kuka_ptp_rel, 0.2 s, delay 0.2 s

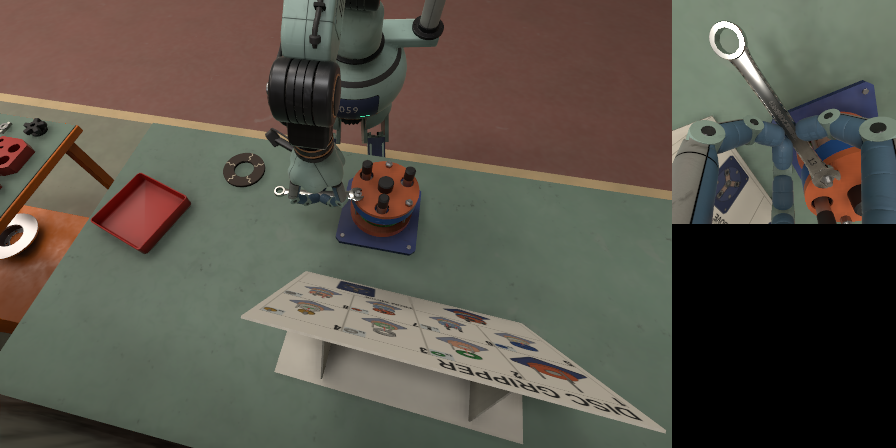R joints 10 23 95 2 55 -125, 475 -84 108, -5 1 -100, -41 91 3, 8, tips 0 -8 133, 17 10 133, -7 2 132. Torso joints 224. Base. Camera 806 -47 614, -48 -2 -88, 1 100 -2

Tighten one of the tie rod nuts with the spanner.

PTP_REL {A1 0.13, A2 -1.06, A3 1.90, A4 0.18, A5 -1.26, A6 4.60}
GRIP(0.0)
